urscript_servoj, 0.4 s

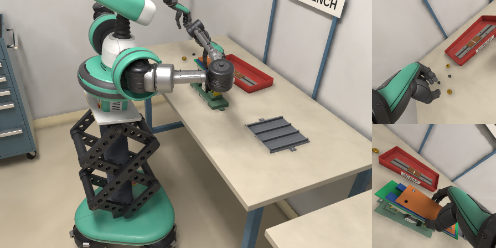R joints 100 31 -79 117 59 -96 82, 471 -11 1029, 1 1 -100, 100 -2 1, 51, tips 16 13 124, 23 78 125, 7 79 125, -10 42 56, -22 41 51. L joints 122 86 -95 109 83 -73 24, 499 394 1072, 1 1 -100, -100 1 -1, 22, tips 14 -29 124, 21 -65 125, 4 -65 125, -13 -66 121, -28 -68 109. Torso joints 232. Base. Camera -279 -1309 1750, 35 73 -58, 91 -41 2
servoj([1.7401, 0.5364, -1.3767, 2.0339, 1.0320, -1.6796, 1.4351]) # right
rq_move(120) # right
set_thumb([0.016, 0.013, 0.124]) # right
set_index([0.023, 0.078, 0.125]) # right
set_middle([0.007, 0.079, 0.125]) # right
set_ring([-0.010, 0.042, 0.056]) # right
set_little([-0.022, 0.041, 0.051]) # right
servoj([2.1337, 1.5042, -1.6662, 1.9094, 1.4453, -1.2686, 0.4134]) # left
rq_move(198) # left
set_thumb([0.014, -0.029, 0.124]) # left
set_index([0.021, -0.065, 0.125]) # left
set_middle([0.004, -0.065, 0.125]) # left
set_ring([-0.013, -0.066, 0.121]) # left
set_little([-0.028, -0.068, 0.109]) # left
set_torso([0.232])
set_base([0.000, 0.000, 0.0000])

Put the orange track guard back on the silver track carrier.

servoj([1.7228, 0.5399, -1.3895, 2.0417, 1.0107, -1.6691, 1.4438]) # right
rq_move(160) # right
set_thumb([0.016, 0.032, 0.122]) # right
set_index([0.023, 0.068, 0.124]) # right
set_middle([0.006, 0.068, 0.123]) # right
set_ring([-0.010, 0.041, 0.057]) # right
set_little([-0.021, 0.041, 0.051]) # right
rq_move(197) # left
set_index([0.021, -0.066, 0.126]) # left
